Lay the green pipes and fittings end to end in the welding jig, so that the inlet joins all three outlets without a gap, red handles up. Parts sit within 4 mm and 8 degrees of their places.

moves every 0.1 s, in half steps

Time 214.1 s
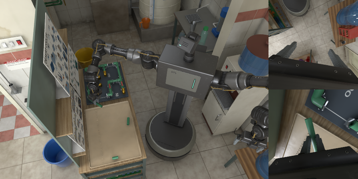C554 R415859479493599488554514583019e433764541 L651787356500600500592500462110e692703402

R505500541507464498500
R507500540507464498500
R506500539507464498500e511502523 Le500498500
R506500539507464498500
R505500541506464499500
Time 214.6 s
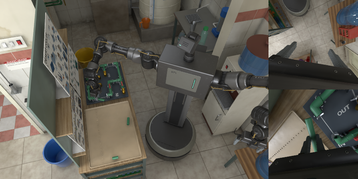C554 R417859490498600492523508597019e436764547 L651787356500600500592500462110e692703402

R506500542506464499500
R506500542507464500500
R506500539507464500500
R505500536507466500500
R505506531504472501500
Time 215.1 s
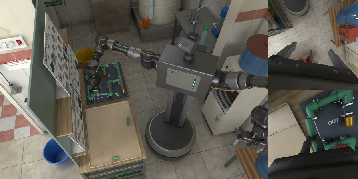C554 R419859501500600498490502599019e439762552 L651787356500600500592500462110e692703402

R503512522503478500500
R502520514503486500500
R501528508502494501500
R500524503
R500514500
